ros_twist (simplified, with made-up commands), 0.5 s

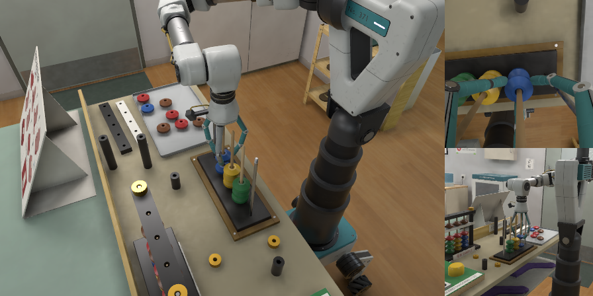R 335 -111 88, -1 -1 -100, -58 -81 1, 40, tips 0 -27 198, 23 13 199, -23 13 199. Base. Camera 607 465 765, -30 -63 -71, -91 42 0

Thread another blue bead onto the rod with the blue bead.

twist: {linear: {x: 0.000, y: 0.002, z: 0.003}, angular: {x: 0.00, y: 0.00, z: 0.00}}
gripper: {position: 0.026}
thumb: {thumb_x: 0.000, thumb_y: -0.010, thumb_z: 0.005}
index: {index_x: 0.017, index_y: 0.011, index_z: 0.006}
middle: {middle_x: -0.016, middle_y: 0.010, middle_z: 0.006}
cmd_vel: {linear: {x: 0.000, y: 0.000}, angular: {z: 0.000}}
